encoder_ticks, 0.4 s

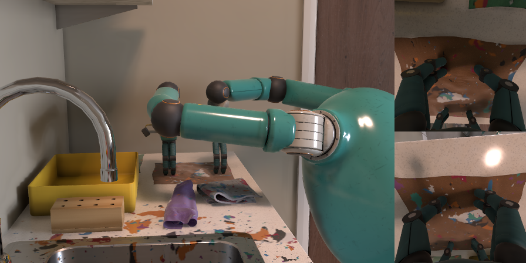R joints 123 26 -74 88 99 -92 -44, 432 100 19, -1 0 -100, -68 73 1, 51, tips 0 -35 145, 12 33 146, -12 34 147. L joints 108 65 -68 93 -84 95 6, 546 205 18, 0 0 -100, 67 -74 0, 51, tips 0 35 145, 12 -34 146, -12 -33 147. Torso joints 394. Base. Camera -451 1310 412, 61 -77 -18, -78 -62 -1
3445,2339,1207,3048,3178,1006,1550,51,0,-35,145,12,33,146,-12,34,147,3273,2791,1278,3111,1095,3134,2111,51,0,35,145,12,-34,146,-12,-33,147,394,0,0,2048

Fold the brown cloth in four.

3441,2340,1205,3051,3174,1009,1551,51,0,-34,145,12,34,146,-12,34,147,3268,2791,1277,3112,1092,3130,2110,51,0,35,145,12,-33,146,-12,-34,147,394,0,0,2048
